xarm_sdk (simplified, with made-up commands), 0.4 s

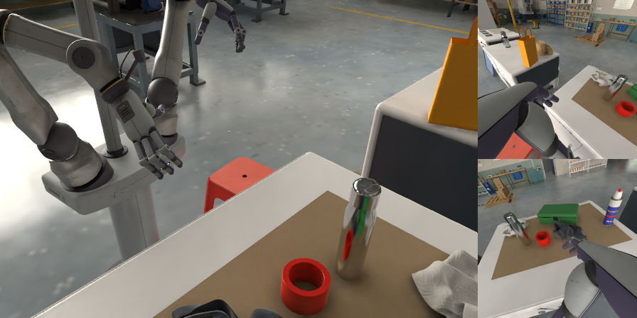R 441 -140 278, 17 65 -74, 76 -56 -33, 106, tips 17 -41 116, 32 145 114, 6 146 115, -21 146 111. L 341 166 411, 30 -48 -82, -63 -75 20, 106, tips 17 12 136, 28 -115 137, 5 -116 138, -18 -116 134. Camera 1034 -663 738, -50 66 -56, 80 60 0
right.set_servo_cartesian([440.6, -140.2, 277.8, -156.2, -35.9, 38.8])
right.set_gripper_position(850)
right.move_thumb(16.9, -41.1, 115.8)
right.move_index(31.9, 144.6, 114.2)
right.move_middle(5.5, 146.2, 115.0)
right.move_ring(-20.8, 145.8, 110.7)
left.set_servo_cartesian([340.7, 165.6, 411.2, 166.2, -32.0, -32.9])
left.set_gripper_position(850)
left.move_thumb(16.5, 12.1, 135.8)
left.move_index(28.4, -114.9, 137.3)
left.move_middle(5.5, -115.6, 137.8)
left.move_ring(-17.6, -116.1, 133.8)

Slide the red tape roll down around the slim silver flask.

right.set_servo_cartesian([503.1, -141.7, 236.2, -149.1, -49.2, 35.6])
right.move_thumb(17.0, -41.3, 115.7)
right.move_index(32.3, 144.5, 114.2)
right.move_middle(5.5, 145.6, 115.7)
right.move_ring(-21.2, 146.2, 110.6)
left.set_servo_cartesian([340.7, 165.5, 411.2, 166.2, -32.0, -32.9])
